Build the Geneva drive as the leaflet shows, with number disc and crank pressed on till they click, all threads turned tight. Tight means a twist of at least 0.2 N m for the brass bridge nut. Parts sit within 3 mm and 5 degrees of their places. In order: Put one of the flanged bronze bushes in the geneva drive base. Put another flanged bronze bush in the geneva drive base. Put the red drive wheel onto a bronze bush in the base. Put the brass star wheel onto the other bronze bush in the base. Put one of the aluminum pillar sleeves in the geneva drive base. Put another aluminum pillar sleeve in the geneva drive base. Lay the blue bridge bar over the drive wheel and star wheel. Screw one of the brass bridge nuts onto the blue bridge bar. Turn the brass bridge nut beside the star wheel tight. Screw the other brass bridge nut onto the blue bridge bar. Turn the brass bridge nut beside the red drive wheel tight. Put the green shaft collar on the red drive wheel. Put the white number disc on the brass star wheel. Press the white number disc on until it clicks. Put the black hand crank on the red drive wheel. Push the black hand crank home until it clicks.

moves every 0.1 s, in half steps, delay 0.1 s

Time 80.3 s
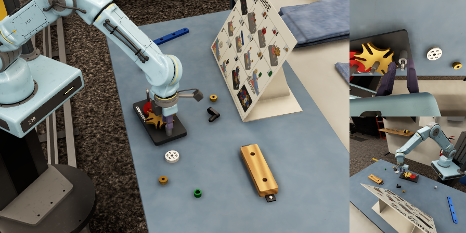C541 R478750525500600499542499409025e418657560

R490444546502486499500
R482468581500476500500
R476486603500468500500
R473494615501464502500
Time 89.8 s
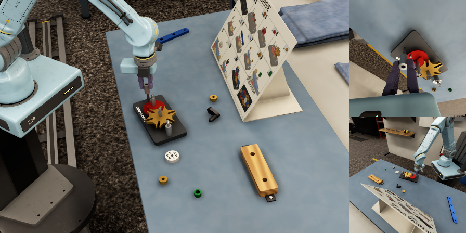C541 R463746566501600499599499483016e404639574

R504502498
R502506499
R500510500
R500510500
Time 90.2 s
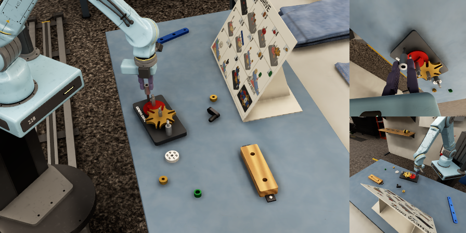C541 R463747566501600499599499483016e404639574

R500510500
R500510500
R500510500
R500510500
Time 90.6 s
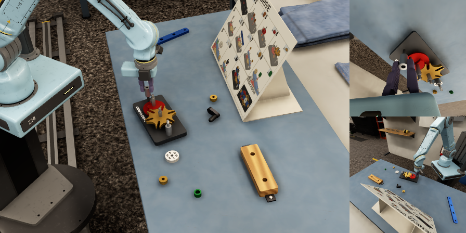C541 R463749566501600499599499483016e406640574

R500510500
R500510500
R500510500
R500510500
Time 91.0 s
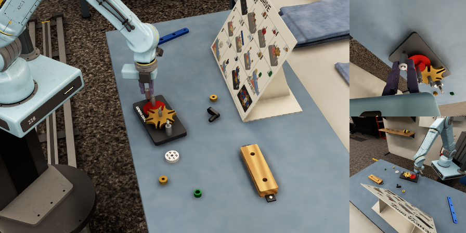C541 R463751566501600499599499483016e407641574

R500510500
R500510500
R500510500
R500510500
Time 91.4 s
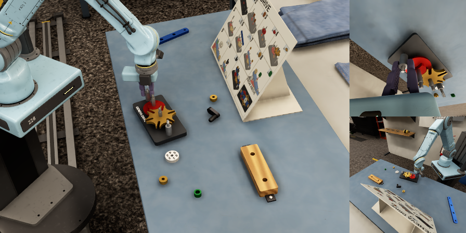C541 R463753566501600499599499483016e408642573

R500510500
R502510499
R502510499
hold
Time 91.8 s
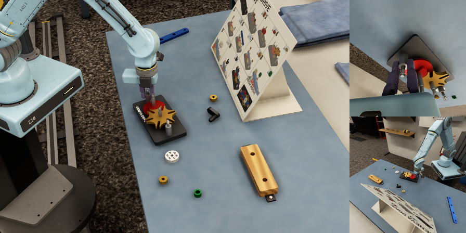C541 R463756566501600499599499483016e409643573

hold
hold
R500500500
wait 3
R500500500500500500519
hold
hold
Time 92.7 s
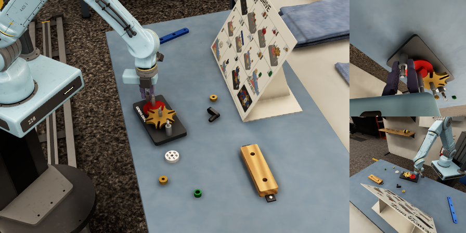C541 R463756566501600499599499483018e409643573

hold
hold
R502496499
R504490500
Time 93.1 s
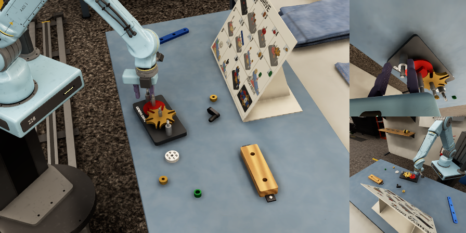C541 R463756566501600499599499483036e409643573

R505474506500502500500
R505462520500506500500
R507470554500514500500
R514488588500522500500
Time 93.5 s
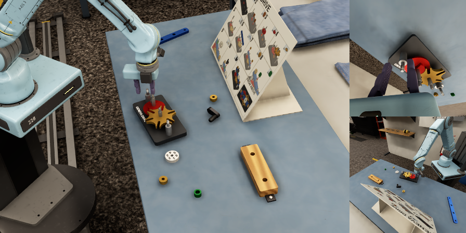C541 R464751567501600499598499481036e407641575

R518500613500528500500
R518500622500530500500
R518500626501532502500
R519502623501532502500
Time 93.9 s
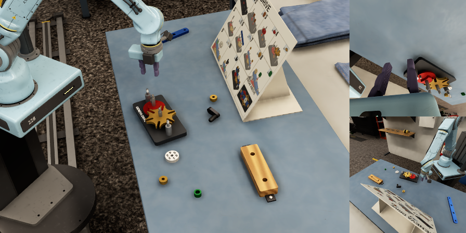C541 R468749590501600499593499462036e409641590

R520502621500530500500e512516569
R519500623500530500500
R518500622502532499500
R518500626502532499500
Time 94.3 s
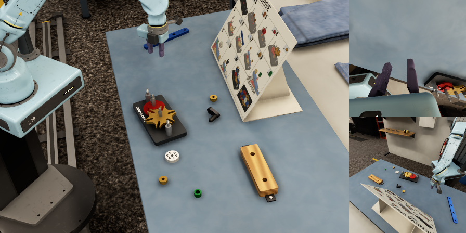C541 R472749618500600499581500441036e412644606

R518500626500532500500
R519500625500532500500
R518502617500528500500
R516504598500524500500
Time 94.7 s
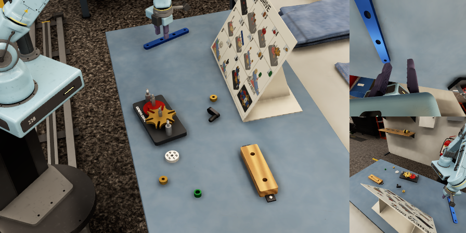C541 R476749646499600500564500423036e413651624

R511518563502516499500
R506532532502508499500
R501532508
R499528503499500498500
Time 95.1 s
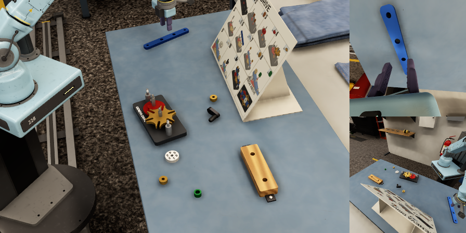C541 R479753661499600500553500415036e415658634

R500516500
R499506498500500500500e506502493
hold
hold
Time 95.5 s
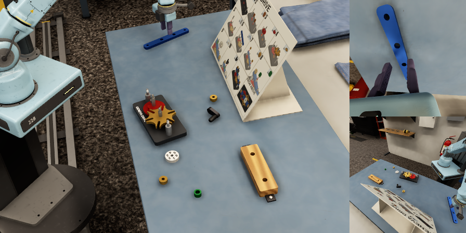C541 R478757661500600500553500415036e416660634

hold
hold
hold
R501520502
R500538504
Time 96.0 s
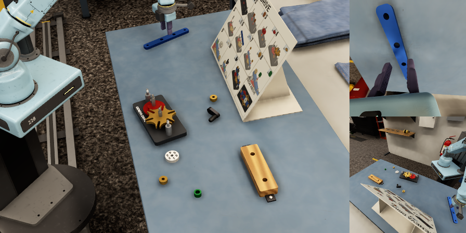C541 R478757661500600500553500415036e416660634

R500540504501500497500
R499526503501500497500
R499514503
hold
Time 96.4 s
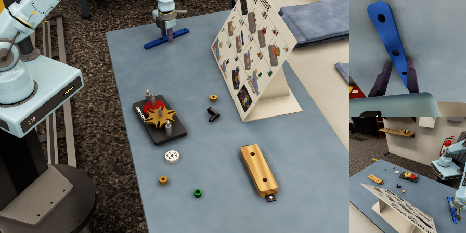C541 R478764662501600500553500415036e418664636

hold
hold
R500500500
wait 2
R500500500500500500465
hold
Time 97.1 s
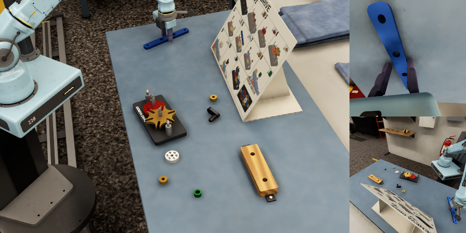C541 R478765662501600500553500415036e418664636

hold
hold
hold
hold
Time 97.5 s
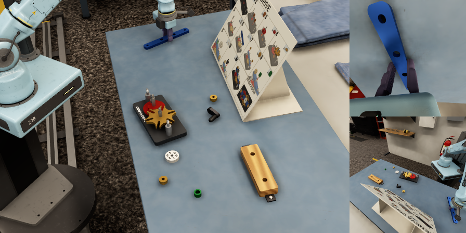C541 R478765662501600500553500415026e418664636

R500498500
R500486500
R499468498500498500500
R499442483500494500500
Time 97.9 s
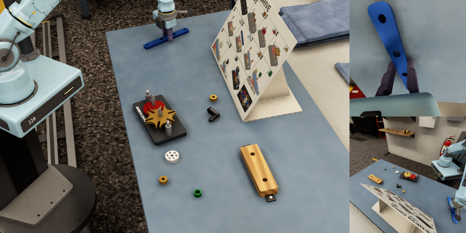C541 R478764662501600500553500415025e418663636

R498422461500488500500
R496414427500474500500
R494420395501462502500
R494442375501458502500
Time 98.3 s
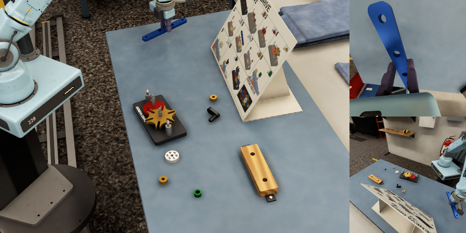C541 R478748653501600500563499422025e413653628

R495466373498456501500
R493484374498454501500
R493490374500454500500e493476413
R492492372500454500500
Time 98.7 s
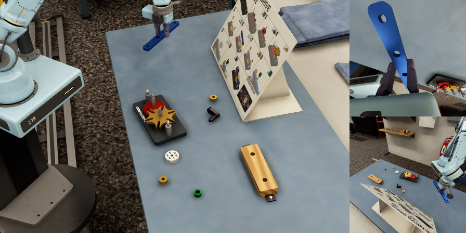C541 R476739626501600500585499447025e410643610

R492492372500454500500
R493494374500456500500
R494492371498454501500
R493492374498454501500
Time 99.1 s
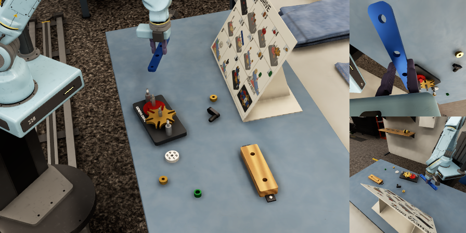C541 R475738598501600501598499479025e408639592

R493492374500454500500
R494494375500456500500
R493496378500456500500
R494504391500460500500
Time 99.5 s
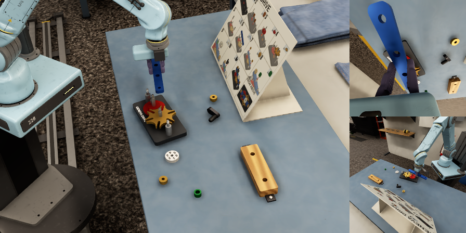C541 R473736570501600500599499514025e405639576

R495514412500468500500
R497524444498480501500
R498526477498490501500
R500516496
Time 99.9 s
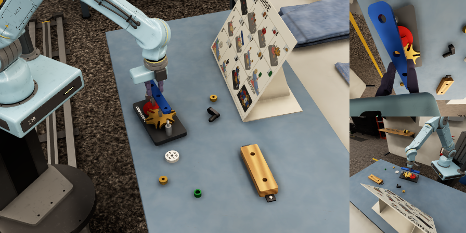C541 R472739550500600500593500537025e405643564

R500506500
hold
hold
hold
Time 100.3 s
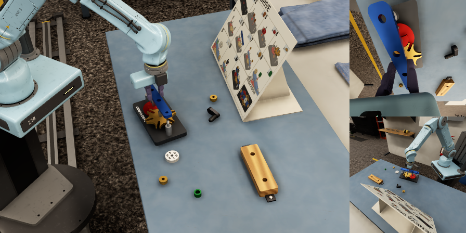C541 R472741550500600500592500539025e406644564

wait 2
R500500500
R500502500
R500506500e500504491
R500508500
R500510500
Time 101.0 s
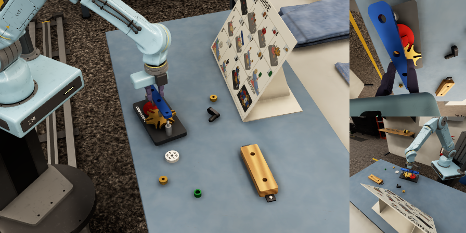C541 R472742550500600500592500539025e406644563

R500510500
R500510500
R500510500
R500510500
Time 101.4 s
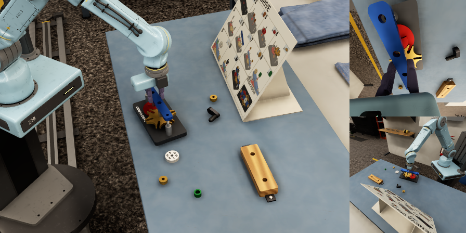C541 R472744550500600500592500539025e407645562

R500510500
R500510500
R500510500
R500510500
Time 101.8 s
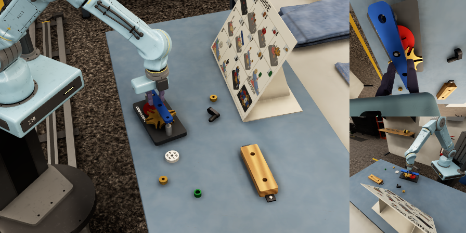C541 R472747550500600500592500539025e408646562

R500510500
R500508500
R500508500
hold
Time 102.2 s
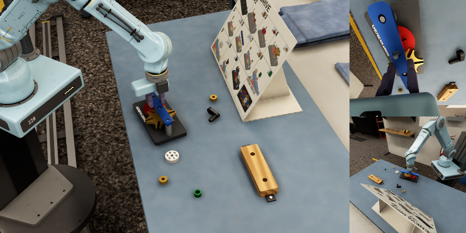C541 R472749550500600500592500539025e409647562

R502502499
hold
R499502503
R498502501
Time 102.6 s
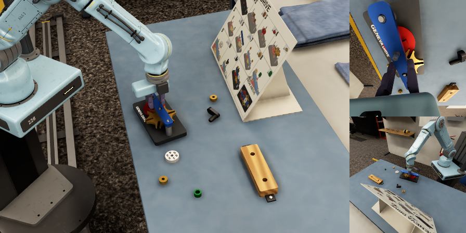C541 R472750550500600500592500539025e409648562

R497502499
R499502498
R501502497
R501506497
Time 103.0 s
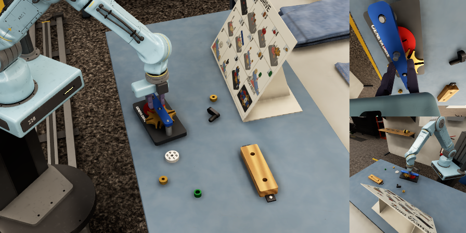C541 R472750550500600500592500539025e409647562

R500508500
R500508500
R501508502
R500506500
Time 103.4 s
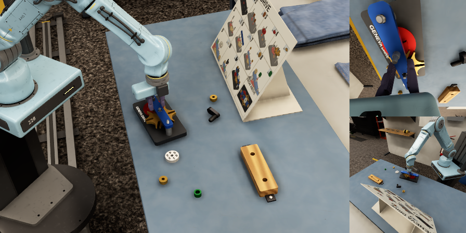C541 R472752549500600500592500539025e410648561

R500502500
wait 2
R500500500500500500510
R500500500500500500507
hold
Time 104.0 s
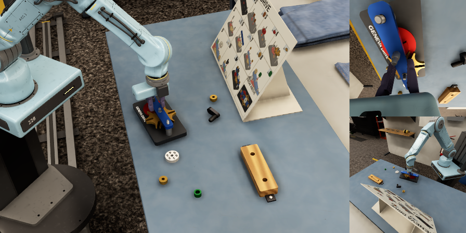C541 R472752550500600500592500539025e410649561

hold
R500498500
R503492501
R508476503500498500500
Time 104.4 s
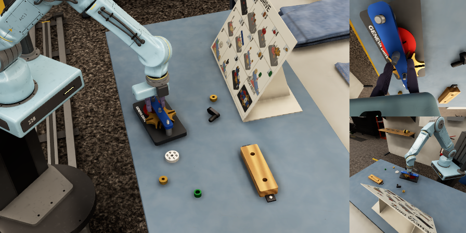C541 R472752550500600500592500539032e410649561

R514454507500492500500
R530450517500480500500
R560464534500460500500
R584486545500444500500
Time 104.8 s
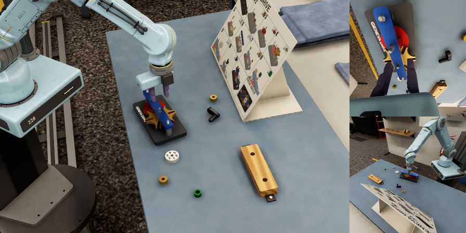C541 R477743552500600500587500549032e409647563

R598496552502436499500
R601500553502434499500
R602502555500432500500
R593506550499438498500
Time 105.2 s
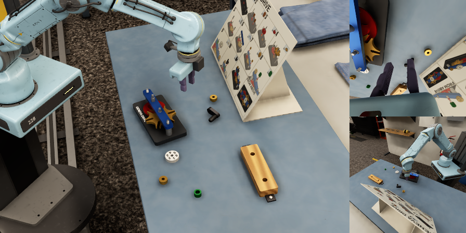C541 R499742564499600500554500584032e421658566

R579516543501446497500
R558532531499460498500
R530552513500482500500
R508556503500494500500
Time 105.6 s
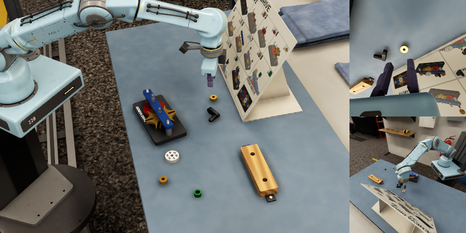C541 R514747572500600500521500598032e433676572

R502546499
R501526502
R500510500
hold
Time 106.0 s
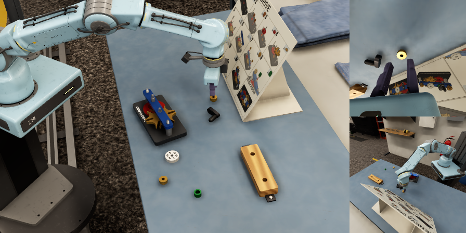C541 R514755572500600500519500598032e436681572

hold
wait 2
R499522498
R501542497
R501544497
